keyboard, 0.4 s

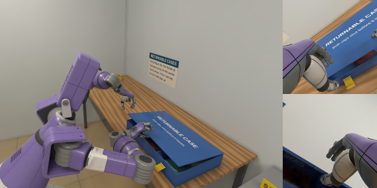R 77 628 949, 73 55 41, 48 -83 27, 44, tips 15 17 125, 23 76 125, 6 76 125, -10 40 66. L -58 526 1074, 0 100 0, -87 0 -49, 43, tips 14 -18 124, 24 -76 126, 7 -76 126, -10 -40 66. Base. Camera 789, 2 37 93, 100 -6 0

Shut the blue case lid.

R> f8 s1 x3 L> x1
